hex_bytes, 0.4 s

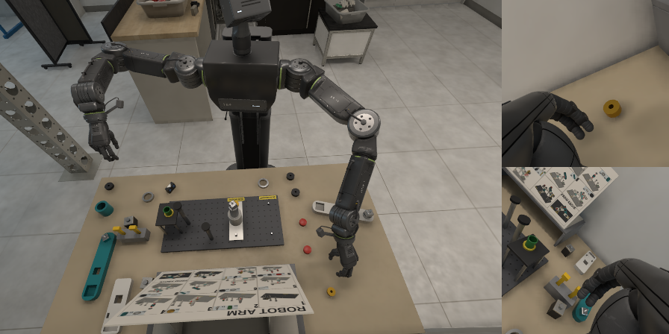R -498 609 516, 0 100 0, 16 0 -99, 40, tips 12 13 104, 20 65 105, 6 65 105, -8 34 55, -18 33 50. L 269 855 189, -17 98 -7, -38 0 92, 40, tips 13 -13 104, 20 -66 105, 5 -66 106, -8 -34 55, -18 -32 50. Base. Camera 899, -2 81 59, 100 3 0

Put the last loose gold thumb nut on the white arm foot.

7FF80080080080080081F8008008008008008008008008008008008008008008008017FE8008008008007F68008008008008008008008008008008008008008008009C5AC56C1
